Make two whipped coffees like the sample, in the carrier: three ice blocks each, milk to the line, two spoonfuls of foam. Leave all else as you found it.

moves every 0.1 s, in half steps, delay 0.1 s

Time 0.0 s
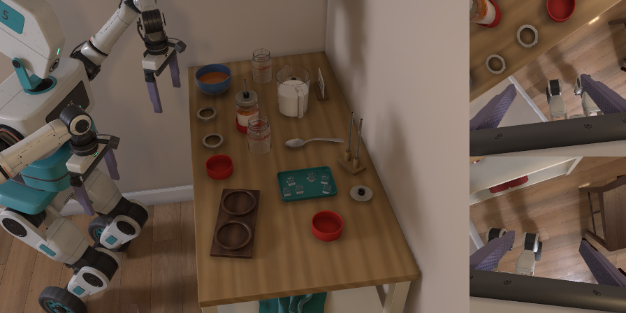C543 R386756500500600500466500406128e326701457 L427739585500600500466500406128e405685656

hold
R500496500 L500496500
R500486500e500486500 L500486500e500486500
R500474500e500472500 L500474500e500472500
R500464500e500462500 L500464500e500462500
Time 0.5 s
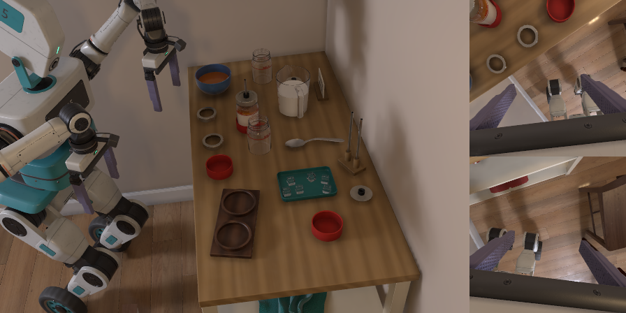C543 R386754500500600500466500406128e326700457 L427736585500600500466500406128e405684656

R500454500e500458500 L500454500e500458498
R500448500e500456502 L500446500e498456498
R500454500e500458502 L500452500e498458498
R500462500e500462500 L500464500e500462500
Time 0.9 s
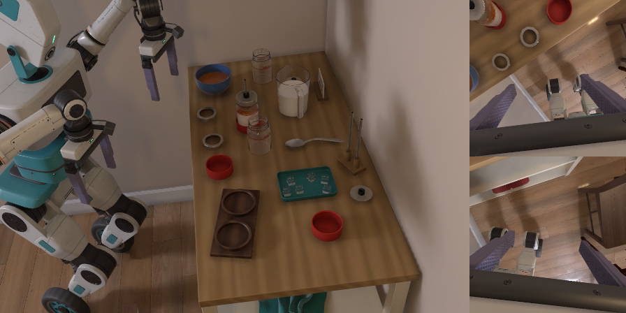C543 R386743500500600500466500406128e326691457 L427726585500600500466500406128e405675655

R500464500e500462500 L500466500e502462502
R500462500e500460500 L500462500e502460500
R500460500e500460500 L500458500e500460500
R500460500e500462500 L500460500e500460500
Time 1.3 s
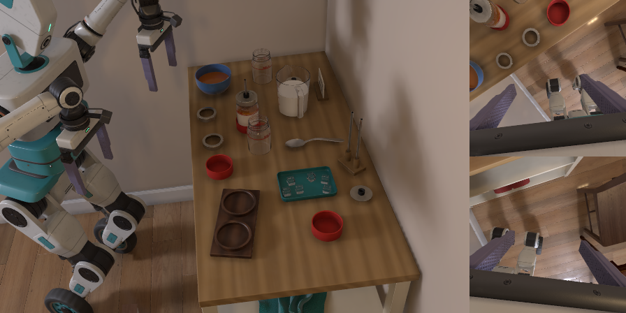C543 R386735500500600500466500406128e326682457 L427717585500600500466500406128e405666655

R500460500e500462500 L500462500e500460500
R500460500e500460500 L500460500e500460500
R500462500e500460500 L500460500e500460500
R500462500e500460500 L500462500e500460500
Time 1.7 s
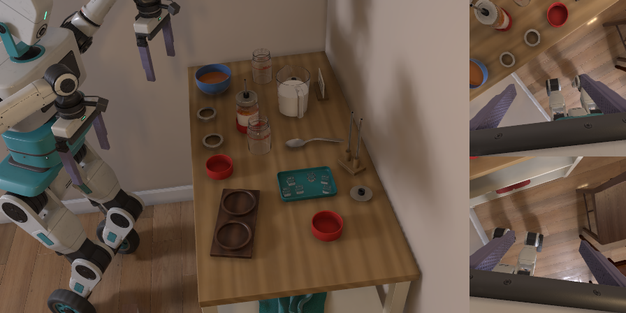C543 R386726500500600500466500406128e326673457 L427708585500600500466500406128e405657655

R500462500e500462500 L500464500e500460500
R500468500e500464498 L500468500e502462502
R500480500e500470498 L500478500e502470502
R500492500
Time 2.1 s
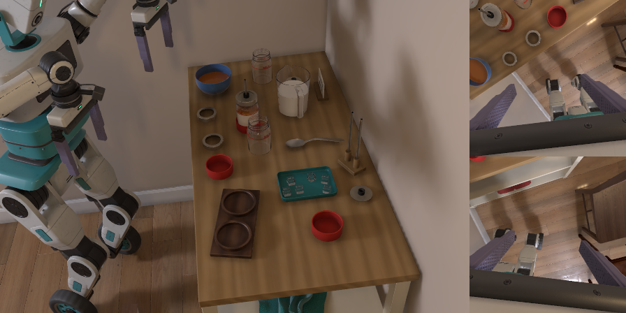C543 R386718500500600500466500406128e326665457 L427700585500600500466500406128e405648655

hold
hold
hold
hold
R515494509500496496500 L517498504500496496500
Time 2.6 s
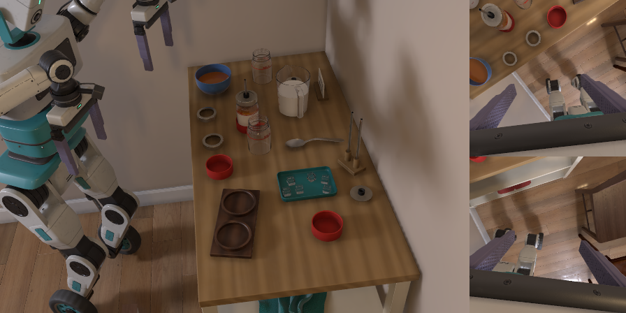C543 R386718500500600500466500406128e326663457 L427700585500600500466500406128e405647656

R536486520497490492500 L535500512497492492500
R562478536494484484500 L563500522495484486500
R582472550494480479500 L585502529494478481500
R592468555496478476500e552470539 L596500532496476476500e496504522
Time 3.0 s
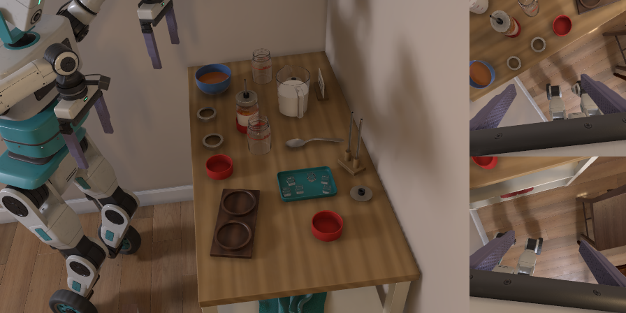C543 R394715504506600498473500404128e331660460 L434700588506600498473500404128e405648658

R594468555496476476500e548474541 L600500534495476474500e496502519
R594466555498476476500e546482539 L598498534497476474500
R594466557499476474500e544488538 L598498536497476474500
R592466557499476474500e542492534 L598498536499476474500
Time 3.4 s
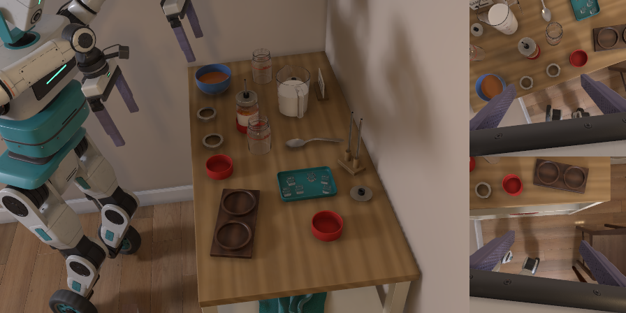C543 R414708516524597497490500400128e343655469 L456700595524597498491500400128e405649662

R588468555500478476500e537496532 L592500535500478476500
R569474543502482480500e529498525 L569500525500484482500
R545484528503488488500 L544498516501490488500
R521492512501494492500 L521498506501494494500
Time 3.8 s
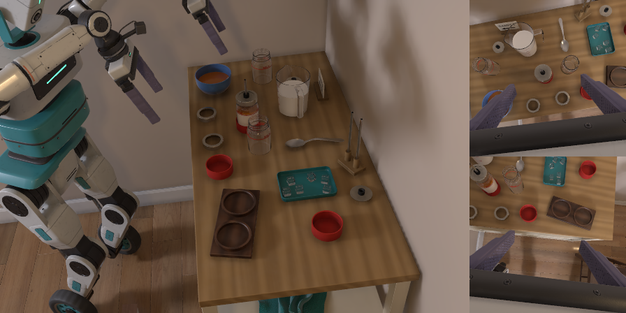C543 R433701528539592502507500400128e351654476 L475700602539592502507500400128e406650662

hold
hold
hold
B500500499
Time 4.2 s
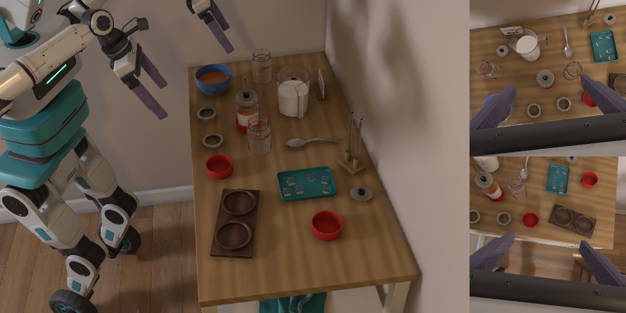C543 R435700530542590504509500400128e352654477 L478700603542591504510500400128e407650661

B500500491
B500500475
B500500459
R498500496 L500500496 B500500446
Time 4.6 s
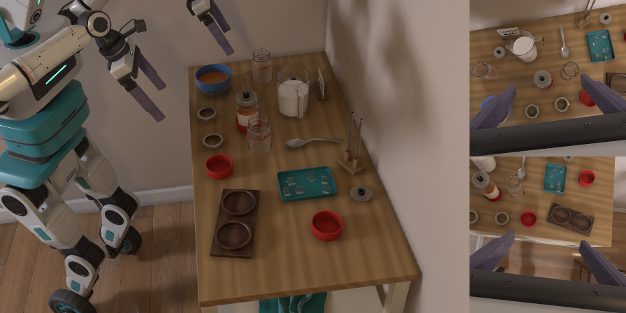C543 R433700526543590502506500400128e349654476 L478700598542591502506500400128e409650658

R498498496 L500500496 B500500438
B500500435
B500500438
B500500445
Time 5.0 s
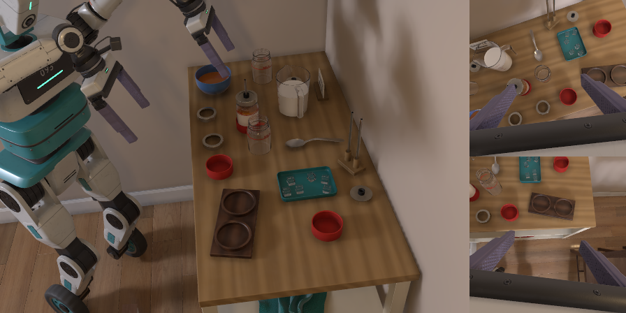C543 R420700505542590495488500401128e328654472 L478700568542591495488500401128e421650640

B500500458
B500500474
R502502502 B501500490
R504502504 L503500506 B508500499
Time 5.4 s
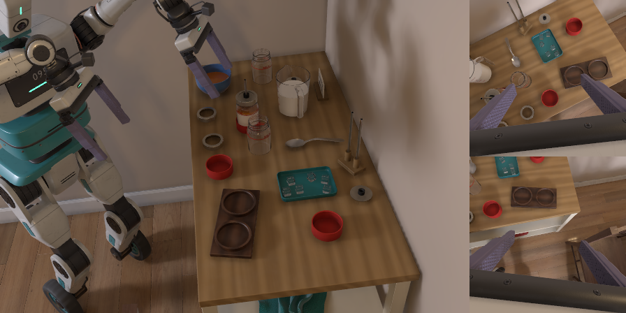C543 R408700492542590489475500403128e312654471 L474700546541591490475500403128e427650625

L502500504 B519500501
R504502498 B532500501
B543500500
B552500500
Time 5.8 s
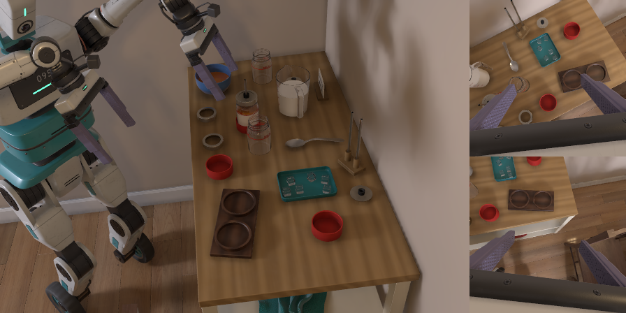C543 R414700487542590489474500403128e319654466 L480700542541591489475500403128e433650621

B558500499
B561500500
B562500500
B560500500
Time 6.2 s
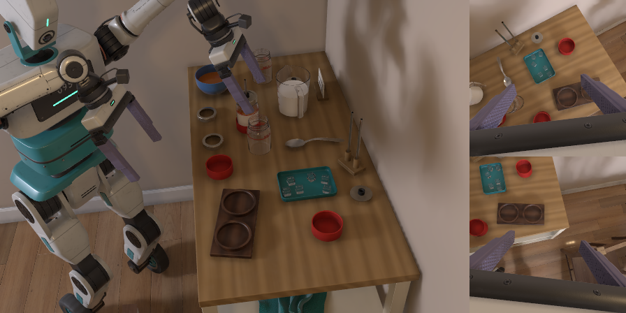C543 R434700471541590489474500403128e338654450 L499700525541591489474500403128e452650604

B556500500
B548500500
B539500500
R496498502500500500500 B528500500
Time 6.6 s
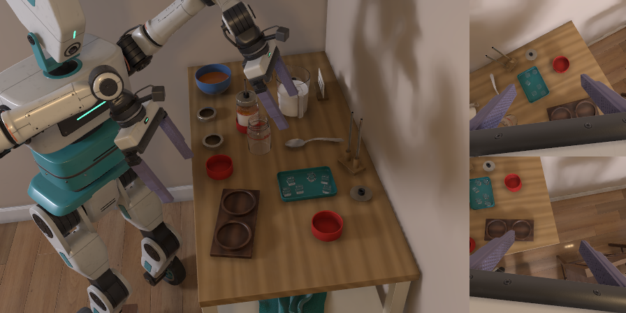C543 R453701455541591489474500403128e357654434 L519701509540591489475500403128e472650588

B516500500
B505500499
B500500497
B499500496
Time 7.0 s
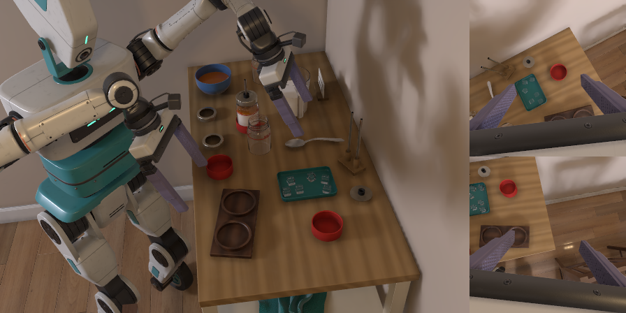C543 R460701449541591489474500403128e363654429 L525701504540591489474500403128e478650583

hold
hold
hold
hold
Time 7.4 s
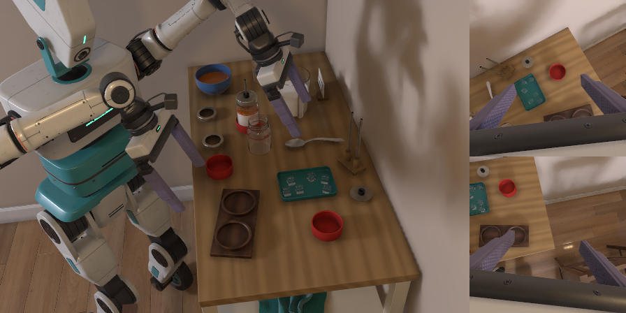C543 R458700449541591489474500404128e362654429 L524700503540591489474500404128e478650582

hold
L491512507500502504478
L478528516503506508500
L463548530505512514500
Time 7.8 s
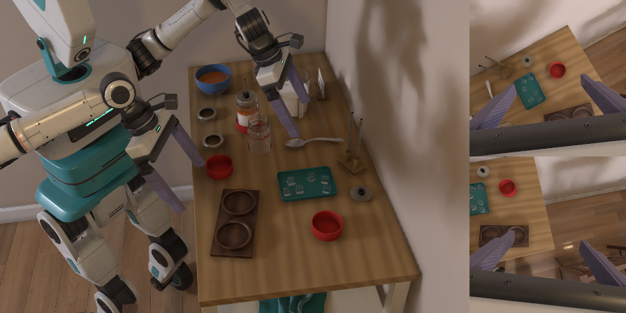C543 R458700449541591489474500404128e362654429 L523702504539592489473500404128e478651583

L448566540506516519500
L440574546508518523500
L441576548510518523500
L440576546510518523500e508528537
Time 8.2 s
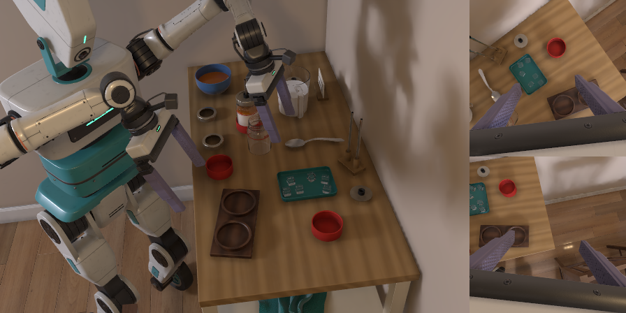C543 R458700449541591489474500404128e362654429 L511716513524597490461500408106e481657592

L440576546510518521500
L439574549510518521500
L439574551512516521500
L441574550514516521500
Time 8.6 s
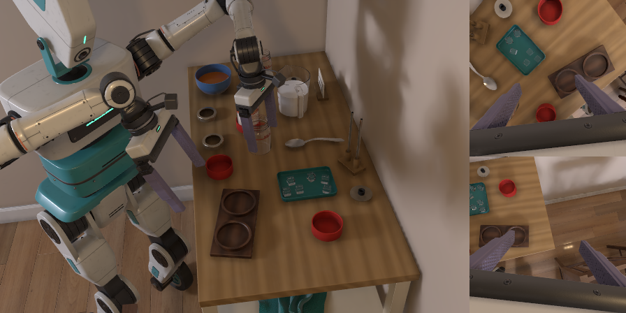C543 R458700449541591489474500404128e362654429 L498733524507600495448500414106e483664600

L441574550514518521500e507528513
L441572550514518521500
L441572550516518518500e511538509
L443574550516518518500e513542505
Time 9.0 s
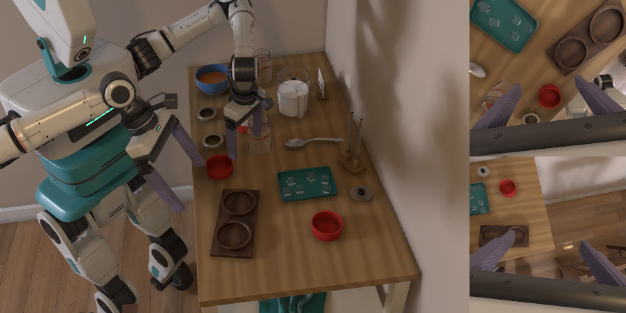C543 R458700449541591489474500404128e362654429 L485750535492600506437500422106e485671605

L443572550516518518500
L445570550516518516500
L449566548516516514500e511542493
L459550536513512511500
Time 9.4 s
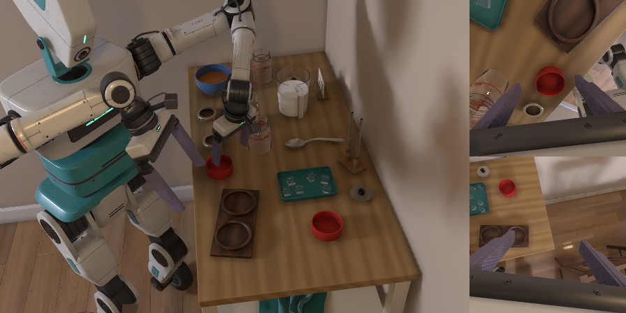C543 R458700449541591489474500404128e362654429 L472766546481596520427500432106e487679605

L474532525509508507500
L487514511
hold
hold
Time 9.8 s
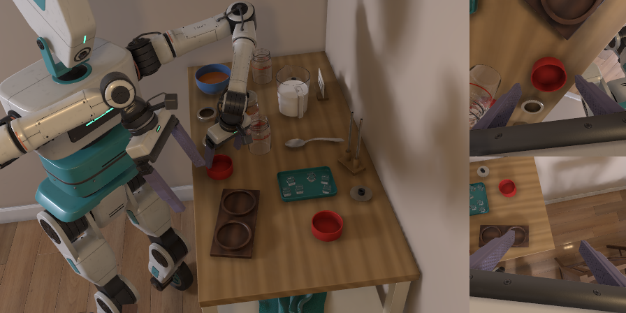C543 R458700449541591489474500404128e362654429 L467772550478594526424501435106e489684603

hold
L496512502500500502500
L491528509
L486548516e503530506
L482558518e503536506
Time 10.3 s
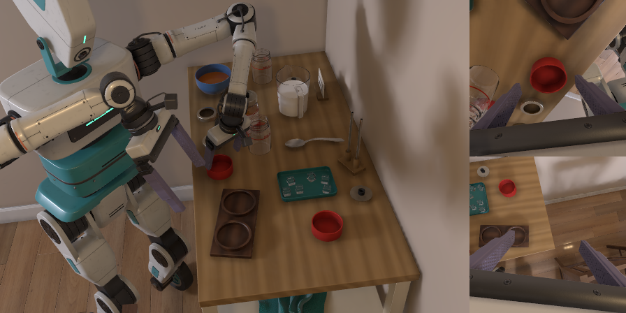C543 R458700449541591489474500404128e362654429 L466775551478594527424500435106e489685603

L486550516498502500500e500524504
L491534509e499516506
L496516504
hold
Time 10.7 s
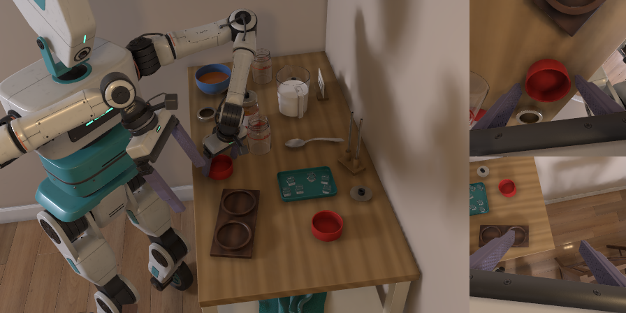C543 R458701449541591489473500404128e362655429 L463786555478594526423499436106e489692605

hold
hold
L500500500500500500460
L500500500500500500460
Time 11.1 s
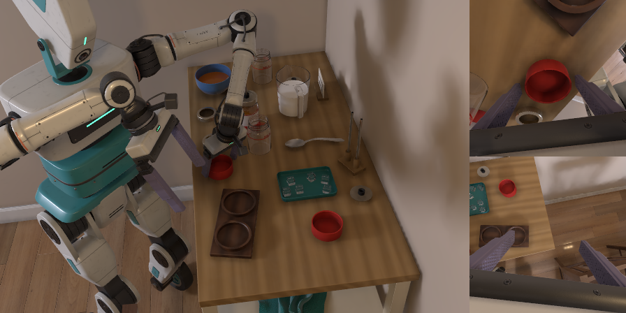C543 R458700449541591489474500404128e362655429 L463786555478594526423499436106e489692605

L500500500500500500460
L500500500500500500462
hold
hold
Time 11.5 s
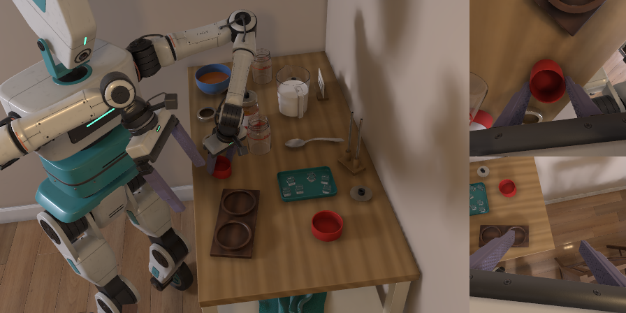C543 R458700449541591489474500404128e362655429 L463786555478594526423499436067e489691605

hold
hold
hold
hold
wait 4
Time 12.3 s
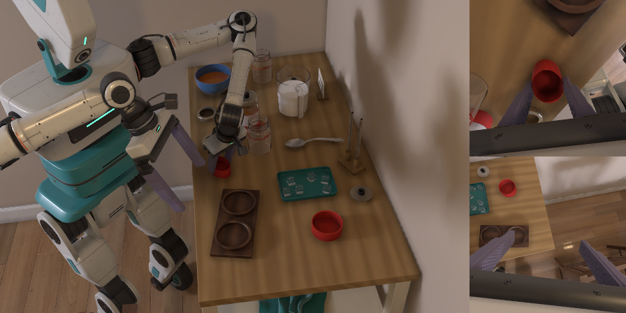C543 R458700449541591489474500404128e362655429 L463786555478594526423499436057e489691605

hold
hold
L500500500
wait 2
L500482500
L502462498
L506456479
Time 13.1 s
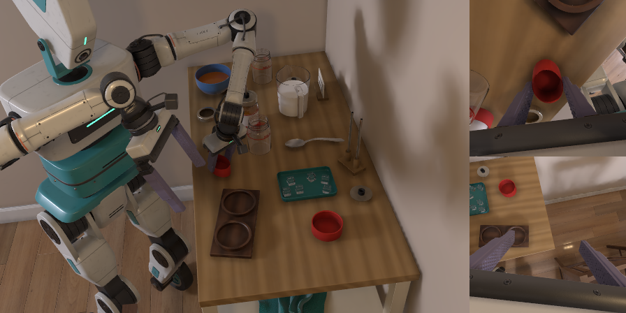C543 R458700449541591489474500404128e362655429 L463783555478594526423499436057e489691605

L514460460
L522472441
L529482427
L533486412e513484412
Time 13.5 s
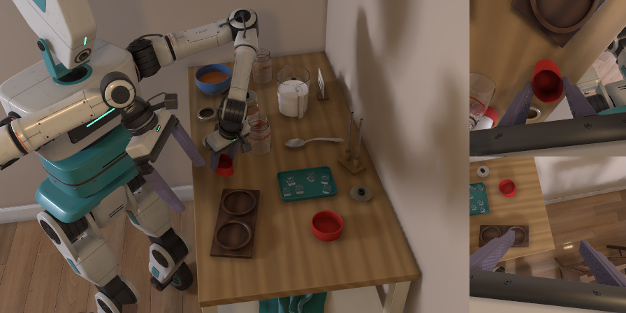C543 R458700449541591489474500404128e362655429 L467775545478594526423500436057e490688600

L536488402
L538490398
L536494404
L528498425498498498500
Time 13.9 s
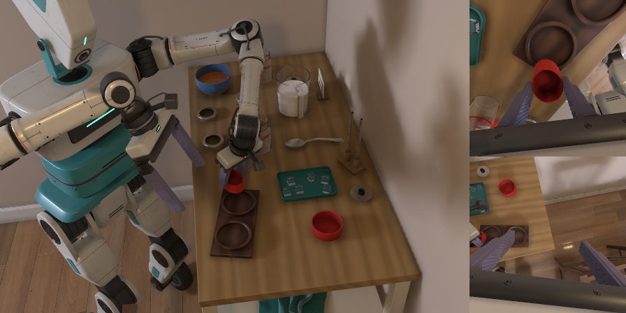C543 R458700449541591489473500404128e362655429 L475773523477594527423499436057e492686579

L519500452
L510500477
L503500494
hold
